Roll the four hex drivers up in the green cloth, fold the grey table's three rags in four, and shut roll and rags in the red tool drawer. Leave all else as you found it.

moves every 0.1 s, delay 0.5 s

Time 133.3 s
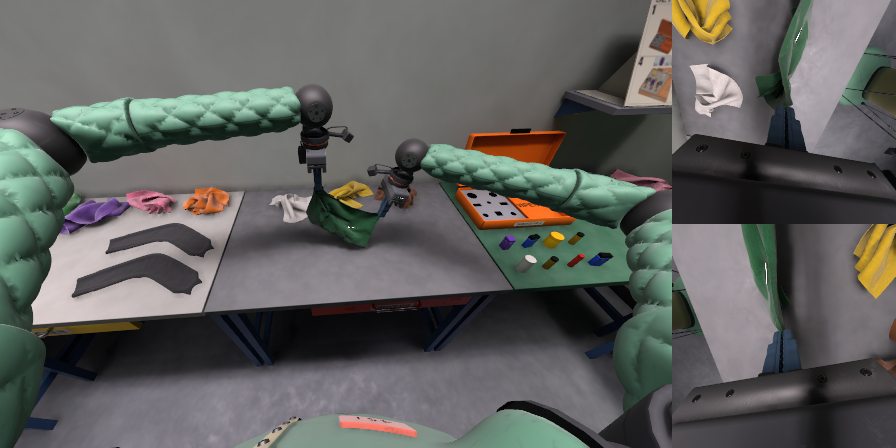C544 R538619392478598499492500600002e659566329 L486592388500600500508500400002e368538344 E495544

R501472498500500494500 L502523499501500494500
R500469499 L507522499501500491500
R498468499 L511520500501500488500e496524496
R497468499 L514518500501500487500
R496467498 L516516500501500487500
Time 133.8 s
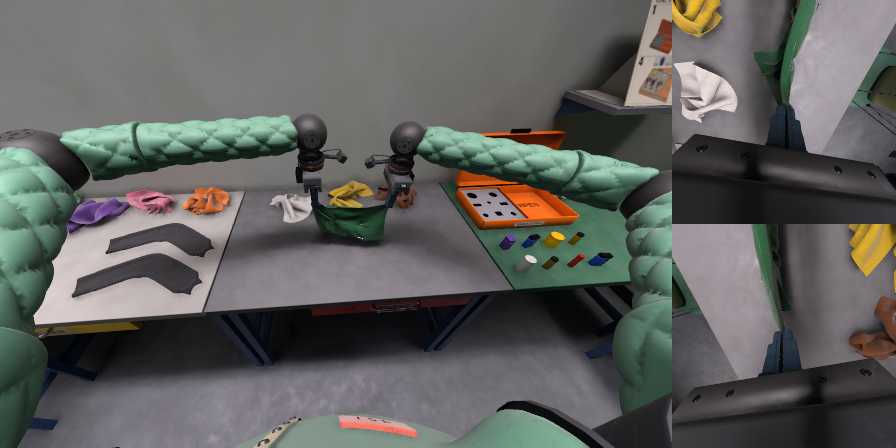C544 R543609392497600500492499600002e656558333 L484608387502600500508500400002e365547342 E495544

R495469498 L517516500501500488500
R494471498e491488509 L518515501501500489500
R491474499 L520514501501499489500
R488475498 L523514501501499489500e508524501
R483475498 L526511501502500490500
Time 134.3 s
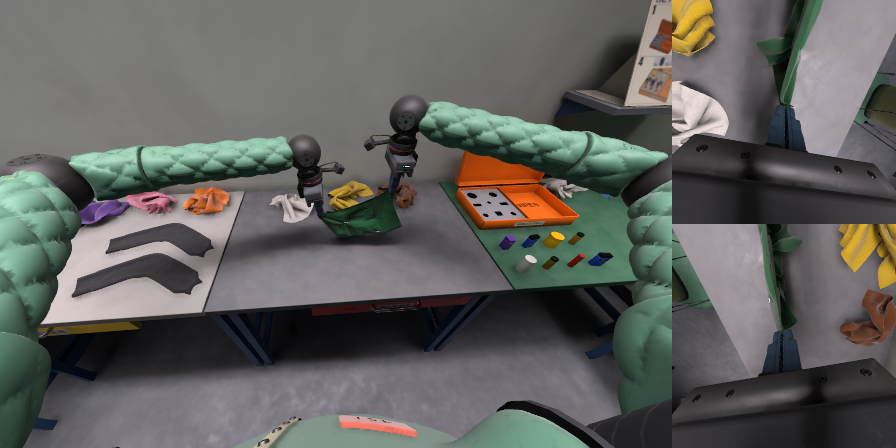C544 R542593392499600500492500600002e655552336 L490618388520598501508500400002e362558340 E495544

R480476497 L529512501502500490500
R480481497 L528511500501500490500
R482482497 L526508501501500491500
R487487498 L518504501501500494500
R490491498 L512502500
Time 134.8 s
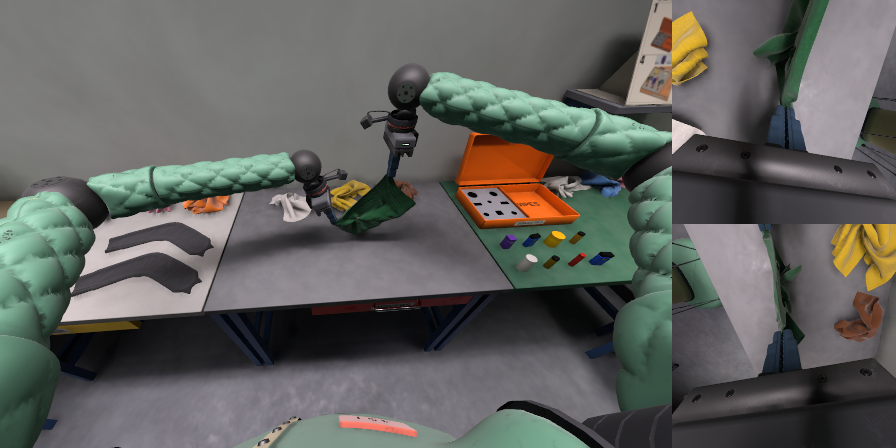C544 R538580392500600500492500600002e651545339 L501626389538592503508500400002e364569339 E495544

R495495498 L505500499500500498500
L501499498500500499500
hold
hold
hold
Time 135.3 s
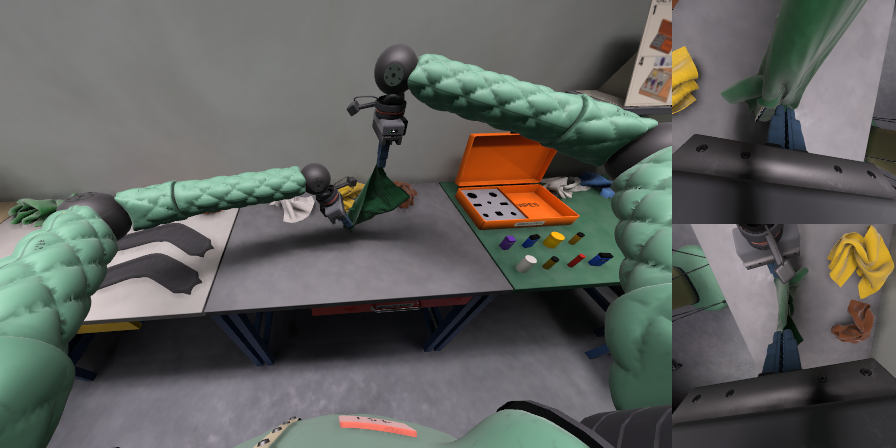C544 R530574391500600500492500600002e645543344 L513631390549587504508500400002e369578340 E495544

hold
hold
R499464499 L500465499e503483506
R499441498e490473506 L500442499e501471508
R498477497e496478501 L499478499e503491504
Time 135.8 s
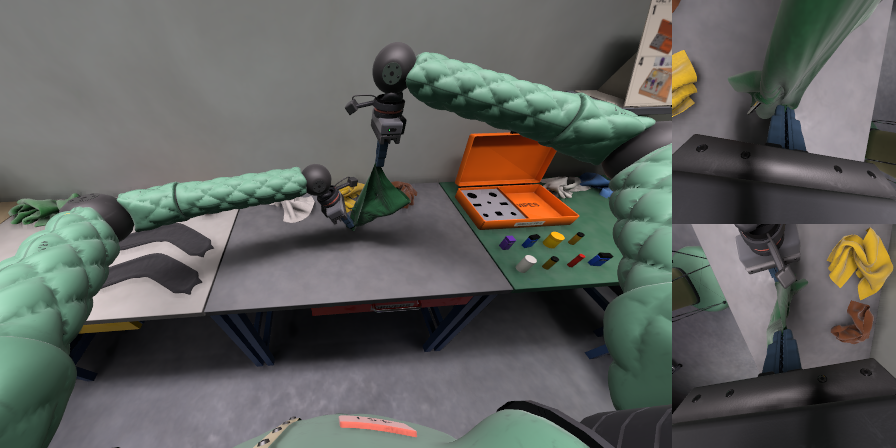C544 R530573391500600500492500600002e644542345 L513631390550587504508500400002e369578340 E495544

R498531497e502503499 L499533497e505522498
R499513500e499502501 L500515499e504512500
R500467502e492486504 L500469501
R499484499e496497503 L499485499
R498530495e500517502 L498532496
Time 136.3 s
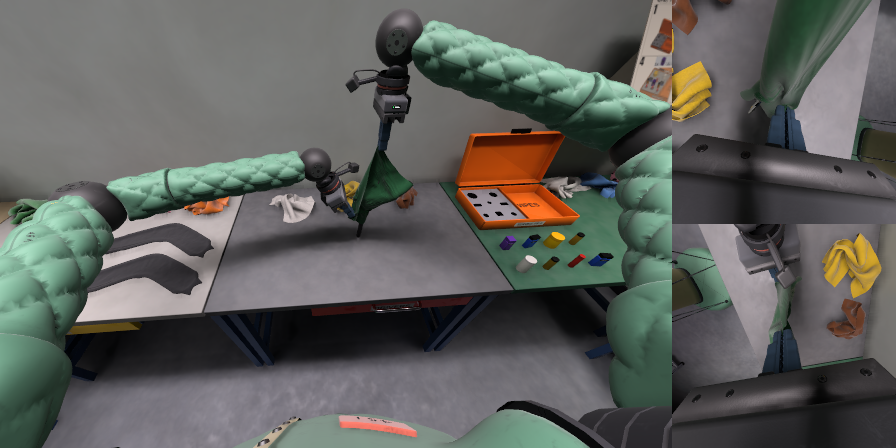C544 R530561391500600500492500600002e644534345 L513618390550587505508500400002e368571342 E495544

R499513497 L499514497
R500466501 L499468500
R499483499 L499485500e503493503
R498531496 L499532496
R499514498 L500515497
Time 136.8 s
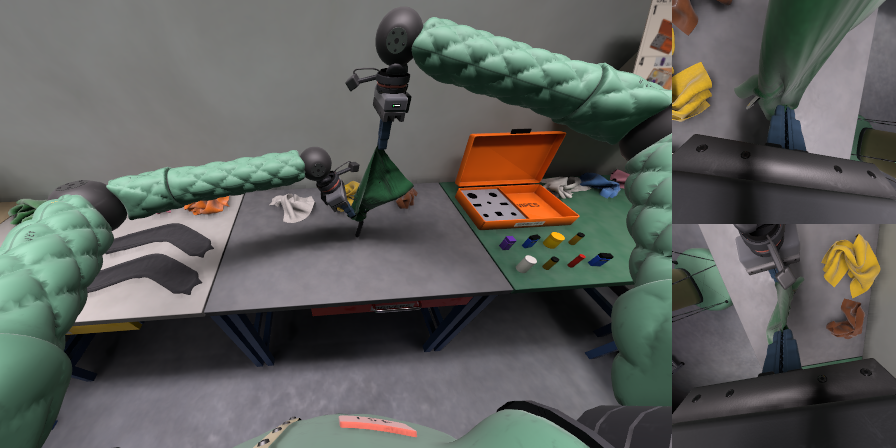C544 R530567391500600500492500600002e644535345 L513624390550587504508500400002e369574342 E495544

R499467501e493488504 L499469500
R499483499e495493503 L499485500
R498531495e500516502 L499533496
R499513498 L500515497
R500465501 L499467500
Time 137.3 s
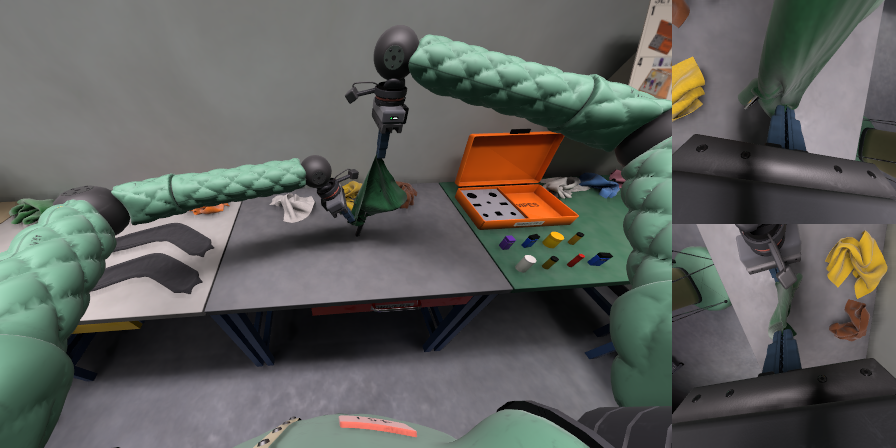C544 R530568391500600500492500600002e644536344 L514625390550586504508500400002e369575341 E495544

R499484499 L498485499e502493503
R498537496e500520502 L498539496e505521498
R499547498 L499549497
R500519501 L500521500
hold
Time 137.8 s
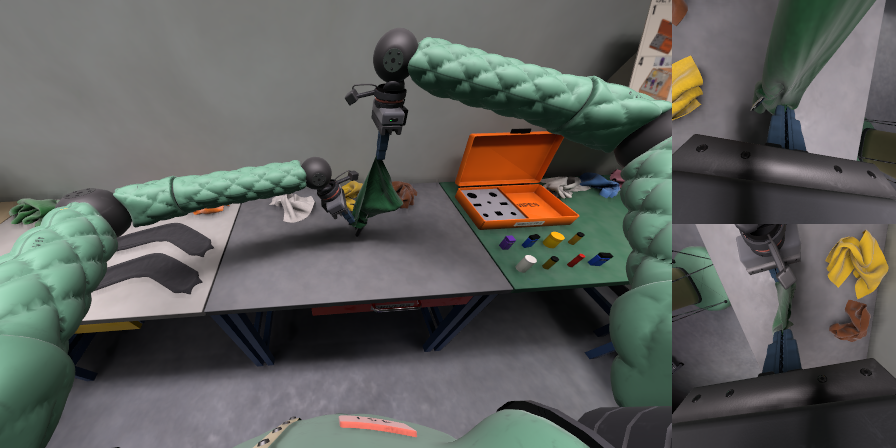C544 R530562391499600500492500600002e644533344 L514619390550586504508500400002e368572341 E495544

L499498497
hold
hold
hold
hold
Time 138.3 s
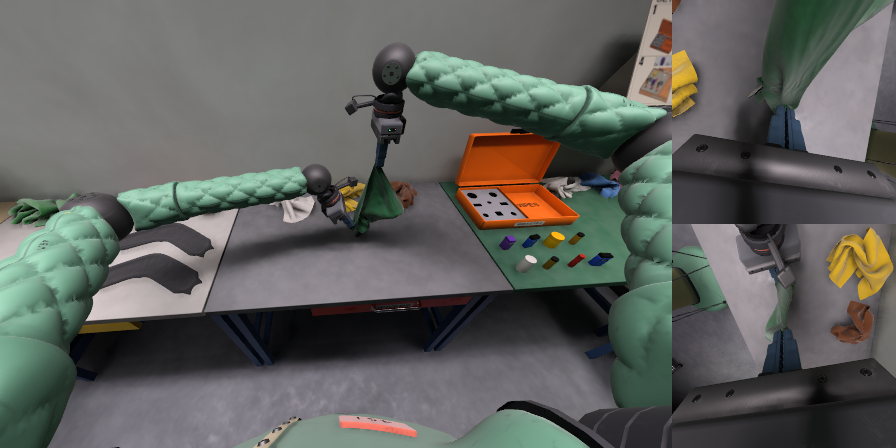C544 R530574391500600500492500600002e645538343 L514631390550587504508500400002e369578340 E495544

hold
hold
hold
hold
hold
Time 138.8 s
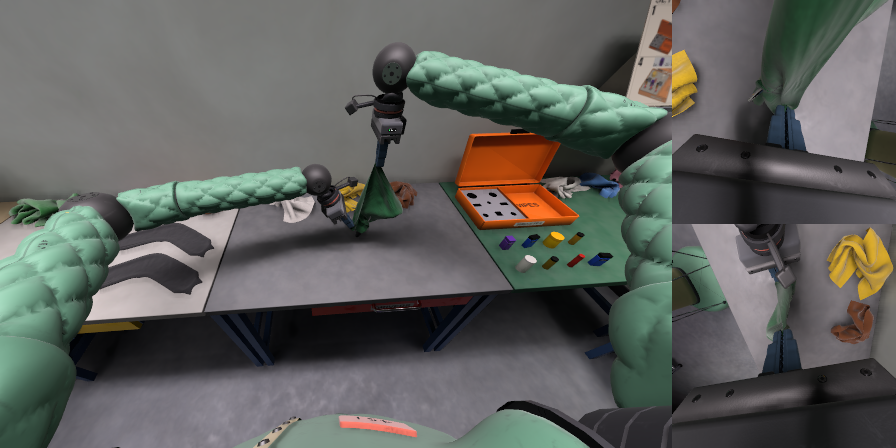C544 R530574391500600500492500600002e645538344 L513631390550587504508500400002e369578341 E495544

hold
hold
R500497499 L501498500
R501495500 L502497500
R504493500 L505494501
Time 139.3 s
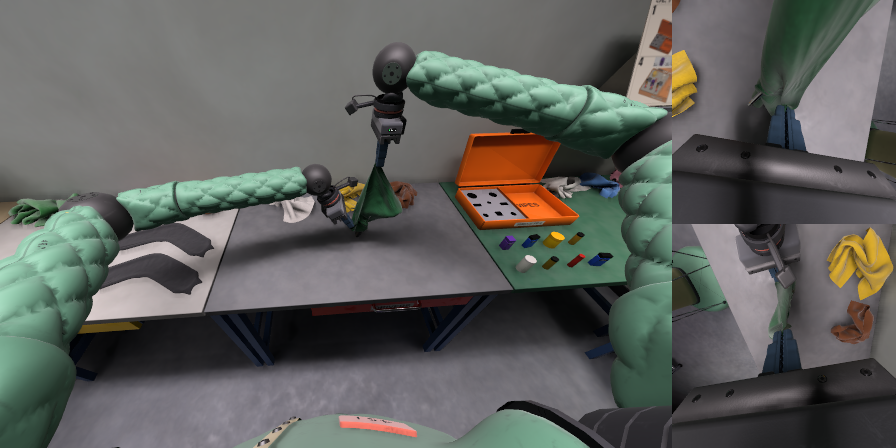C544 R530573391500600500492500600002e645538344 L513631390550587504508500400002e369578340 E495544

R507491501 L507492501
R509488502 L509489502
R510487503 L510489502
R510487503 L511488503
R511488503 L511489503
R510488502 L510489503
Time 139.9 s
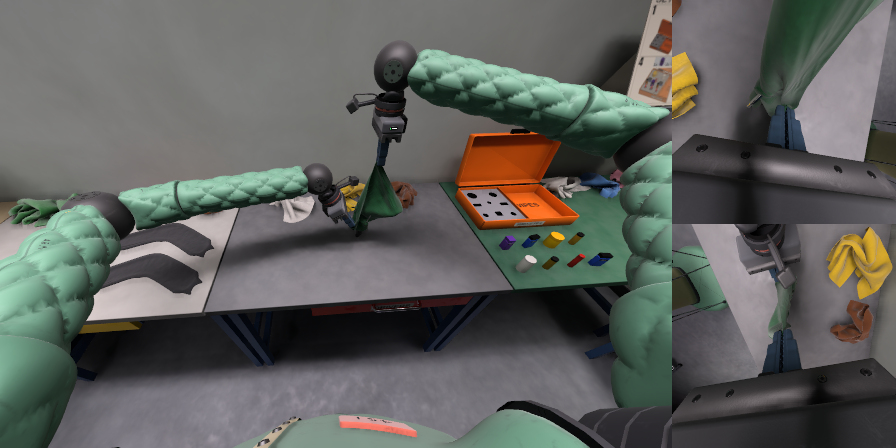C544 R531572392500600500492500600002e646538343 L515629391550587504508500400002e371577342 E495544

R508489501 L509491502
R505491501 L506492501
R502494500 L503495500
R500496499
hold
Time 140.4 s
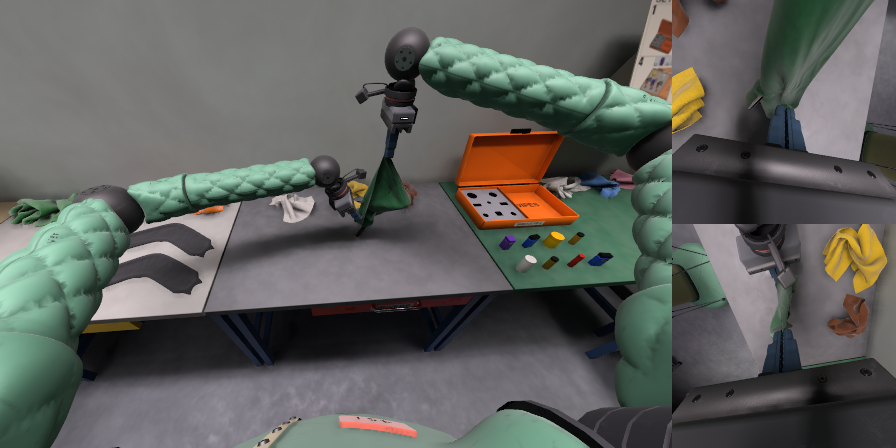C544 R537567394500600500492500600002e649536340 L520624392550587504508500400002e376575345 E495544

hold
hold
hold
R499464499e493485504 L499465499e503483505
R499441499e489475506 L499442499e502471507
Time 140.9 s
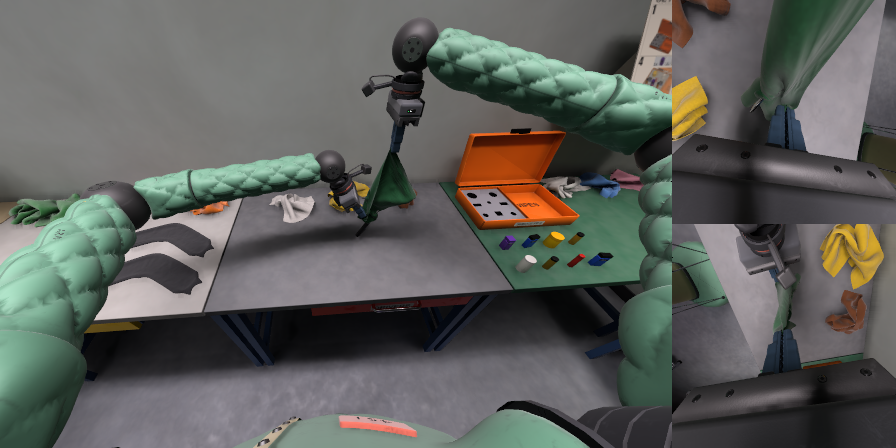C544 R539565395500600500492500600002e650536339 L523622393550587504508500400002e377574346 E495544

R498476498e494492504 L499476498e502490503
R499531497e501518502 L499533496e506521499
R500514500e498510503 L500516499
R500467502e492488505 L500469502
R498484498 L499484500
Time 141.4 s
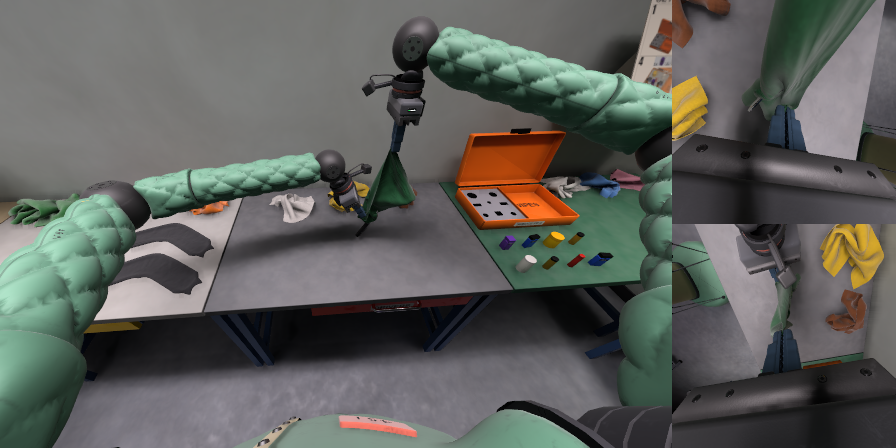C544 R539557395499600500492500600002e648529339 L523614393550586504508500400002e377567347 E495544

R498531495 L498533495
R499513497 L499515496
R499465501e492487505 L499468500e503486504
R498483499e495493503 L499484500e503491503
R499529496e501514501 L499531496
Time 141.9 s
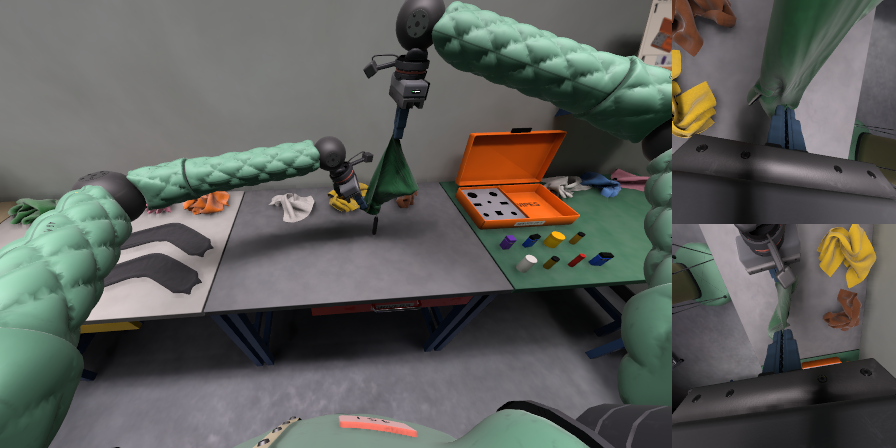C544 R539551395499600500492500600002e648529339 L523608393550586504508500400002e377567347 E495544

R500513498 L499515497
R500466501 L500468500
R498484499 L499485500
R498536496e501519502 L499538496e505524498
R499547498 L499548498e504527497
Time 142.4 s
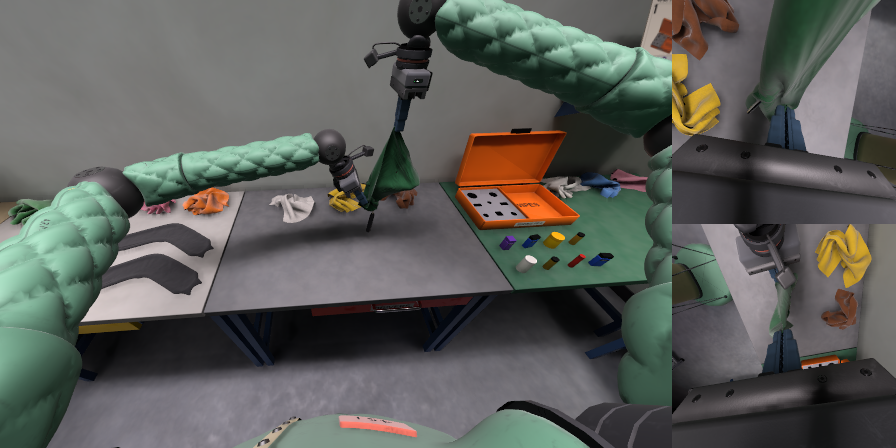C544 R539555395500600500492500600002e649532340 L523612393550587504508500400002e377570347 E495544

L499522500e504513499
R499501499
hold
hold
hold
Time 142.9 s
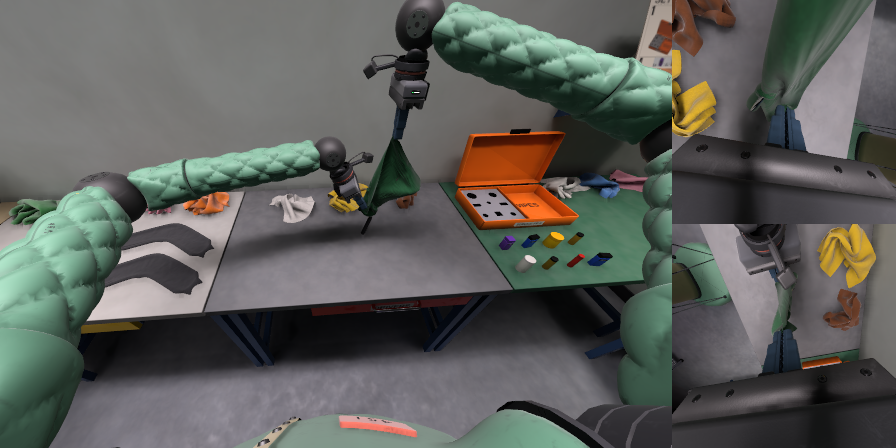C544 R539562395500600500492500600002e650535340 L523620393550587504508500400002e378573347 E495544

hold
hold
hold
hold
hold
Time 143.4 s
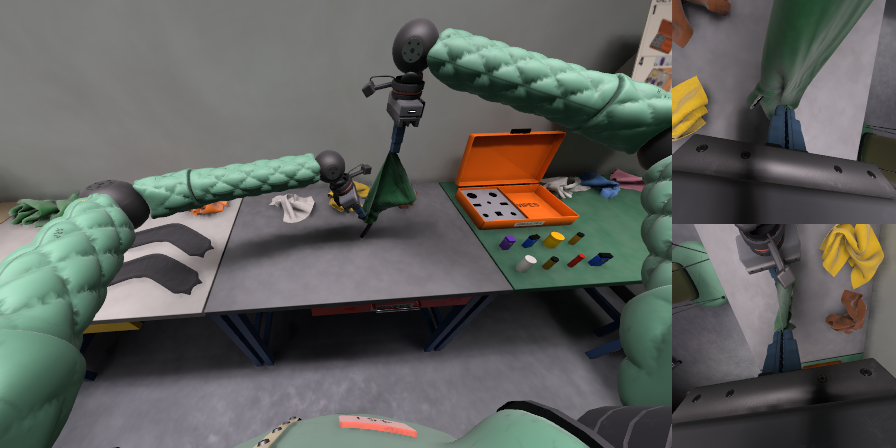C544 R539565394500600500492500600002e650535339 L523622393550587504508500400002e377574346 E495544

hold
hold
hold
hold
L500499499500500500528
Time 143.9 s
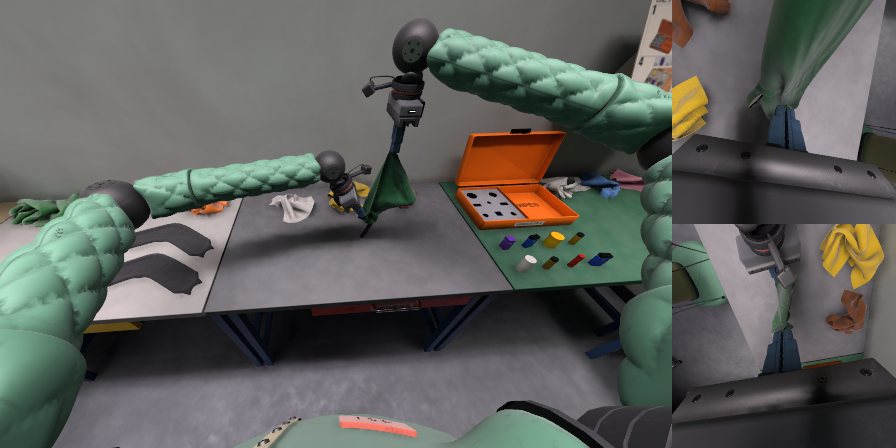C544 R539565395500600500492500600002e650535339 L523622393550587504508500400002e377574346 E495544

hold
hold
hold
hold
L499498499
hold
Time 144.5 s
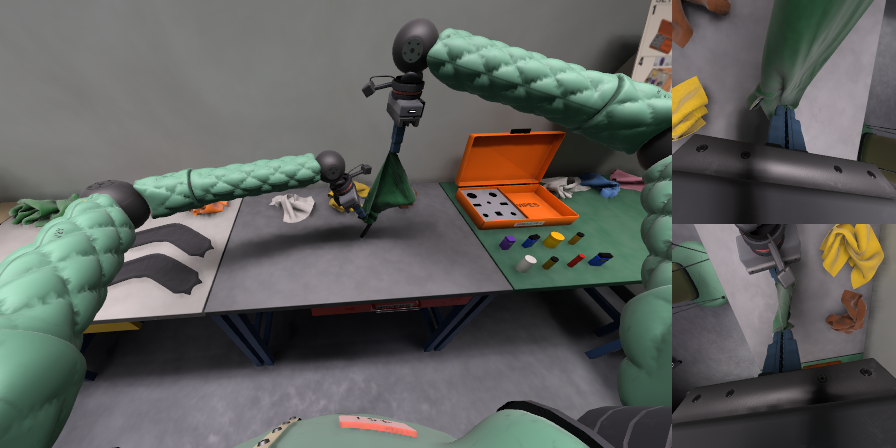C544 R539565395500600500492500600002e650535339 L523622393550587504508500400009e377574346 E495544

hold
hold
hold
L498498498
L496498497
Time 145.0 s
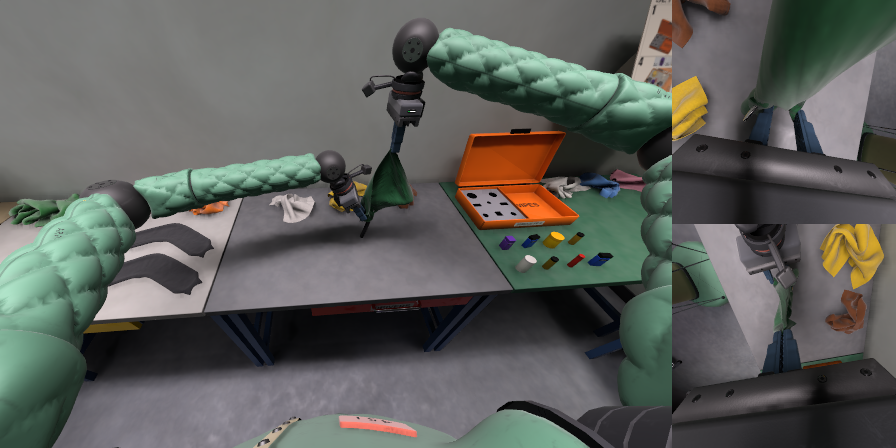C544 R539565395500600500492500600002e650535339 L523622393550587504508500400030e377574346 E495544

L493498496500500501506
L487497495
L481496493500500502512
L476496491500500502500
L474495489500500502506
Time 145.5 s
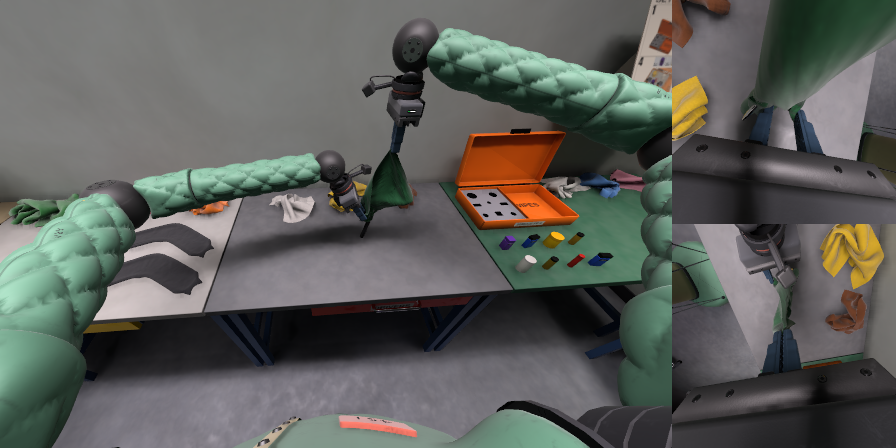C544 R539565395500600500492500600002e650535339 L522622393550587504508500400030e377574346 E495544

L473495489500500502500
L472495489500500503506e482494490
L473496489e483493490
L473496490500500503505e482495489
L476496491e486498490
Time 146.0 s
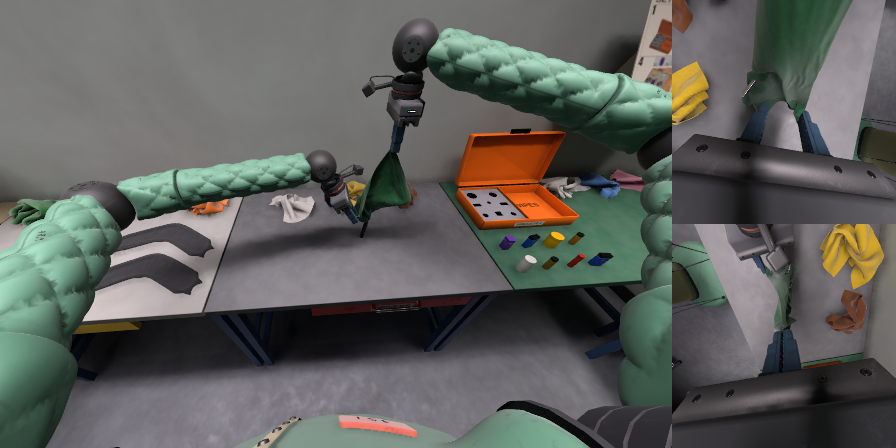C544 R539565395500600500492500600002e650535339 L513621390547588504508500400048e369572342 E495544

L480496492499500502500
L485497493
L490498496500500501500
hold
L498498499
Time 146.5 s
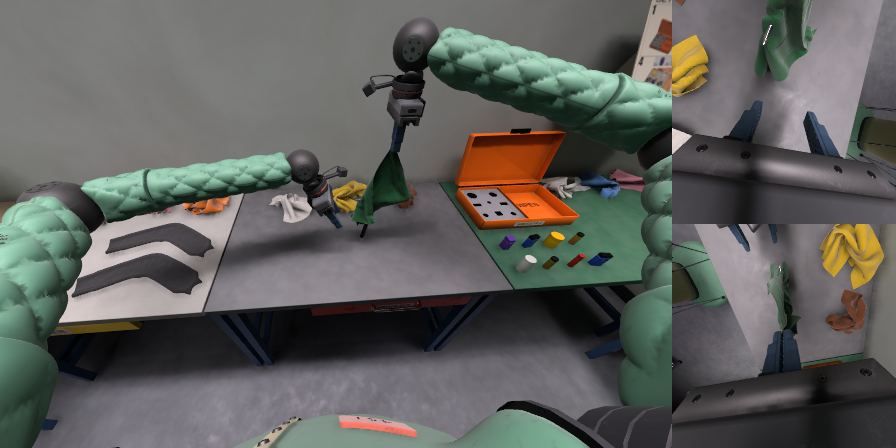C544 R540565395500600500492500600002e650535339 L500619385543590504509501400059e359568336 E495544

hold
hold
L499499498
hold
hold
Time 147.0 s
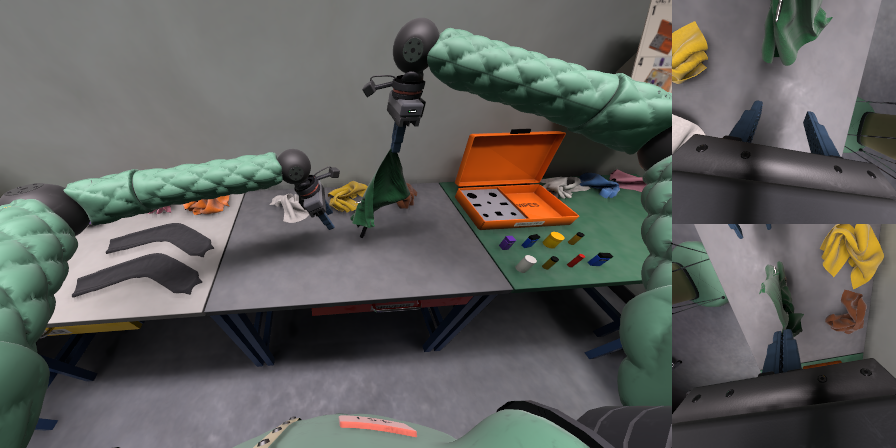C544 R540565395500600500492500600002e650535339 L496619384542591504508500400059e356567334 E495544

hold
hold
hold
hold
hold
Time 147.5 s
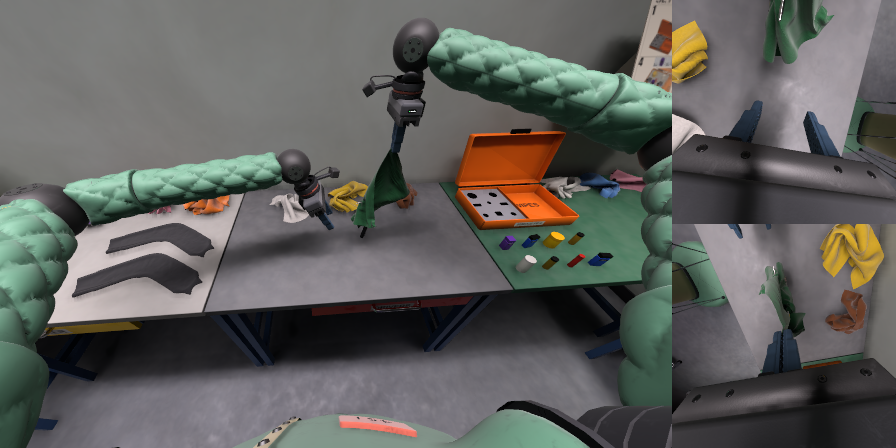C544 R540565395500600500492500600002e650535339 L496619384542591504509500400059e356567334 E495544

hold
hold
hold
R499496499
R500494500
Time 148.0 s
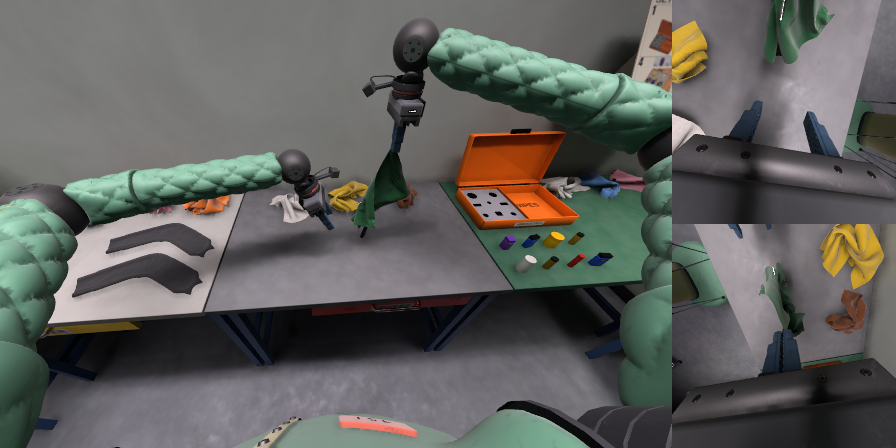C544 R540565395500600500492500600002e650535339 L496619384542591504509500400059e356567334 E495544

R502491500
R503488501
R503486501
R503487501
R502490501
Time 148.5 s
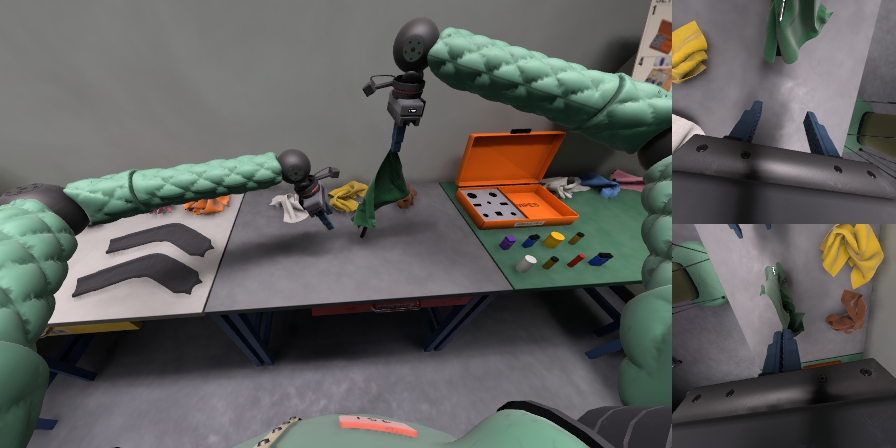C544 R540564395499600500492500600002e650535339 L496619383542591504509500400059e356567334 E495544

R501493500
hold
hold
hold
hold
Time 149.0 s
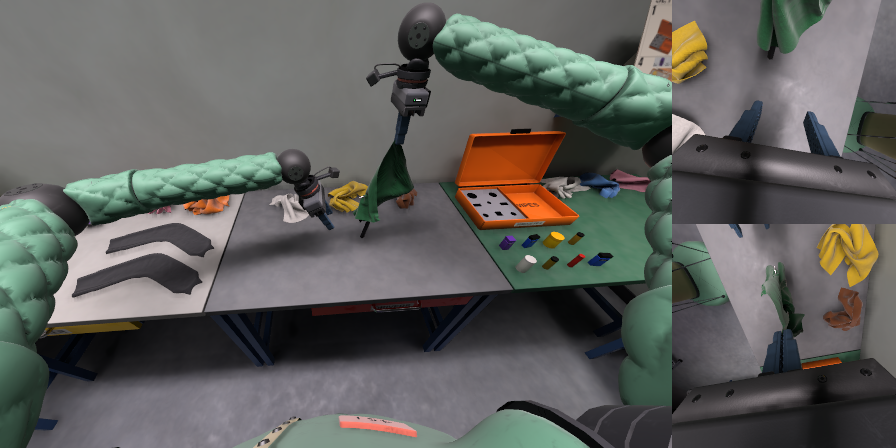C544 R542559396499600500492500600002e651533339 L496619384542591504508500400059e356567334 E495544

hold
R499497498
hold
hold
R499498498
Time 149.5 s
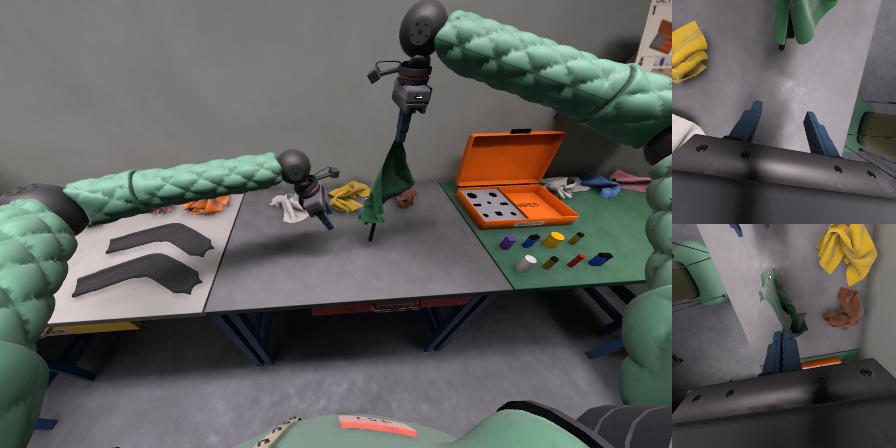C544 R542558396500600500492500600002e651533339 L496619383542591504509500400059e356567334 E495544

hold
hold
hold
R499454499
R499425499e484468508
